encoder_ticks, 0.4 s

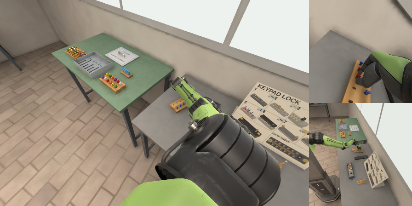R joints 18 44 45 -69 90, 374 -674 42, -2 -7 -100, -28 -96 7, 4, tips 15 33 124, 16 60 125, 7 43 74, -10 41 66. Torso joints 859. Base. Head -46 52. Camera 103 -55 758, 43 -45 -78, -72 -70 0
2249,2544,2562,1262,3076,4,15,33,124,16,60,125,7,43,74,-10,41,66,859,0,0,2048,1527,2635

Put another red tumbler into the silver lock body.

2251,2544,2560,1263,3075,1,15,36,124,16,57,125,7,43,74,-10,41,65,857,0,0,2048,1527,2635
